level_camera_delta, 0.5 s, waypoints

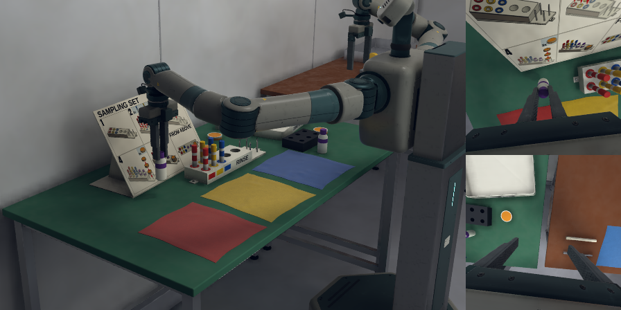R 524 640 2681, 0 100 0, 62 0 79, 128. L -225 761 1944, 0 100 0, 62 0 78, 24. Base. Camera 899, 0 36 93, 100 -1 0

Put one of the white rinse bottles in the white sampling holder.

R500500500500500500500 L522418526500500500494
